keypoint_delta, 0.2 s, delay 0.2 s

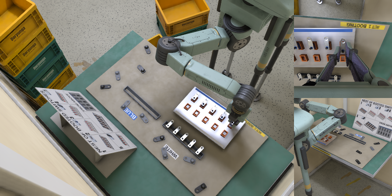R 276 1299 505, -1 100 0, 75 1 -66, 14. Base. Camera 1376, -7 90 44, 100 8 0

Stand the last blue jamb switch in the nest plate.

R500508500504500496496500504 B500500500
